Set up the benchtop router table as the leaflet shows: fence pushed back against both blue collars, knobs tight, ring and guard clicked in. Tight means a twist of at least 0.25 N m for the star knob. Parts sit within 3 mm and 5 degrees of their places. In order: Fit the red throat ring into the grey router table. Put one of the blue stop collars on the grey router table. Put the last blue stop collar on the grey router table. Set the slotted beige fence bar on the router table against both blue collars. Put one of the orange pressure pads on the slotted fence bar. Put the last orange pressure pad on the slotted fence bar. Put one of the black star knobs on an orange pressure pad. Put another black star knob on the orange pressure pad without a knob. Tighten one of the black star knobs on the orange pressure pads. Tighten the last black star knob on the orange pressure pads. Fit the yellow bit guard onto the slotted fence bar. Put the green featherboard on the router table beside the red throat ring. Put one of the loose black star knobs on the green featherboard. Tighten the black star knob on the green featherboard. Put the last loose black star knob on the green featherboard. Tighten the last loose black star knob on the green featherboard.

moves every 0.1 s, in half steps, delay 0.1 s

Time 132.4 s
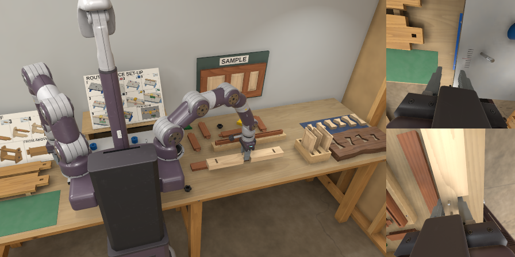C538 R576779539500600500526500403034e540665518 L345754504500600500598500518042e356630490

R497440498 L459500486
R495412497 L443500482
R491396499 L435500479
R483390501 L439498480499500502500
R470394502 L450498482
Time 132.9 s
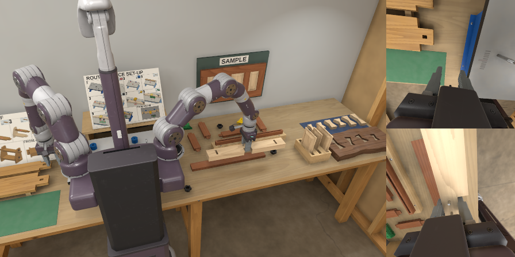C538 R575760539500600500526500403034e536652515 L333754501501600501598499518042e350631487

R451406506 L463498488
R433418511 L473500490
R416436512 L483500494
R402454515
R394472517
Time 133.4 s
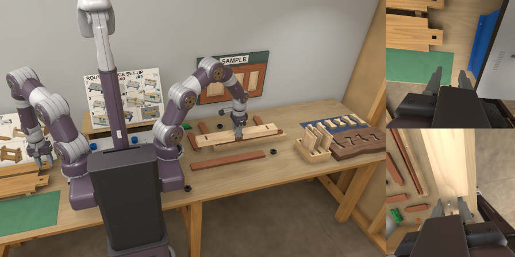C538 R559740542502600500525500403034e521633512 L325754499500600500598500518042e345632484

R394486517
R394494517
R392496516
R390496515
R391496513
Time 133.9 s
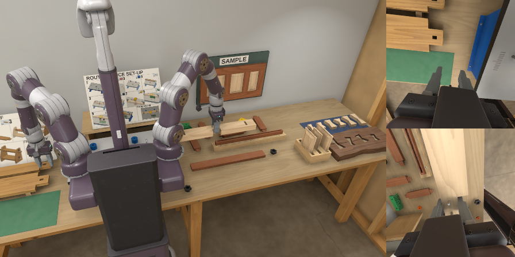C538 R530738548502600500525500403034e504625514 L325754499500600500598500518042e346632484

R391496510
R391498506
R391498503
R392496501
R391496496
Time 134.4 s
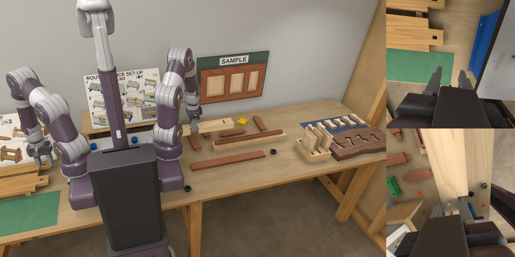C538 R501738551502600500525500403034e490621515 L325754499500600500598500518042e346632484

R390498493
R391496492500498504500
R392496487
R394498484
R394498479
